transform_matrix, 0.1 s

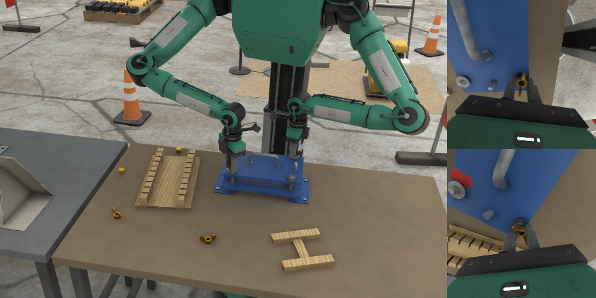R 409 -28 972, 0 1 -100, 56 83 1, 22. L 217 142 971, 0 -1 -100, -100 -2 0, 23. Base. Camera 1626 506 1879, -77 -36 -53, -43 90 1
right matrix: -0.829 0.559 0.002 0.409 0.559 0.829 0.005 -0.028 0.001 0.006 -1.000 0.972; gripper: 0.022
left matrix: 0.023 -1.000 0.000 0.217 -1.000 -0.023 -0.005 0.142 0.005 0.000 -1.000 0.971; gripper: 0.023
base: 0.000 0.000 0.000

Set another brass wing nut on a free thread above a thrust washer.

right matrix: -0.829 0.560 0.004 0.407 0.560 0.829 0.001 -0.032 -0.003 0.003 -1.000 0.969; gripper: 0.001
left matrix: 0.023 -1.000 0.000 0.217 -1.000 -0.023 -0.003 0.143 0.003 0.000 -1.000 0.974; gripper: 0.000
